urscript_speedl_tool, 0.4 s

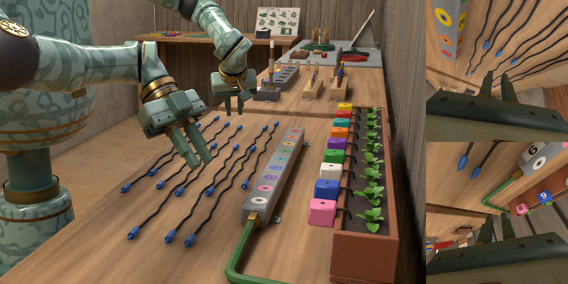R -23 285 839, 51 72 -47, 75 -11 66, 19. L 57 315 1333, 5 83 55, -99 9 -5, 19. Base. Camera 439, 0 29 96, 100 0 0

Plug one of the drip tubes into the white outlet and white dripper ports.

speedl(in_tool([0.065, -0.007, 0.041, 0.62, 0.01, 0.56]), a=5) # right
rq_move(212) # right
speedl(in_tool([0.034, 0.009, 0.046, 0.10, -0.09, 0.26]), a=5) # left
rq_move(211) # left
set_base([0.000, 0.000, 0.000])
